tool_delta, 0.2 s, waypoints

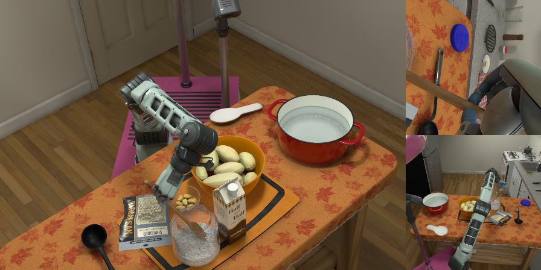R -204 1224 1111, -59 78 23, -22 12 -97, 1, tips 15 28 91, 15 46 92, 5 38 53, -9 36 47, -18 35 43. Camera 2369, -4 67 74, 100 7 0

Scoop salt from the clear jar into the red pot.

R515501508500500500499t502520487i505482486m500500500r500500500l500500500
